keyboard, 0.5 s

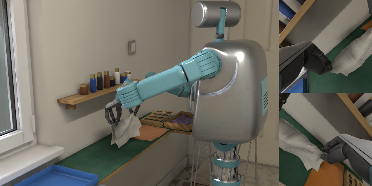R -32 510 1819, 0 100 0, -88 0 47, 0, tips 15 43 123, 25 52 125, 5 53 124. L -135 509 1651, 0 100 0, 88 0 -47, 0, tips 15 -30 124, 20 -43 123, 5 -45 125. Base. Camera 678, 0 21 98, 100 1 0

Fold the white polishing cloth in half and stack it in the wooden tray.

R> d4 r8 s2 L> d4 r8 s2
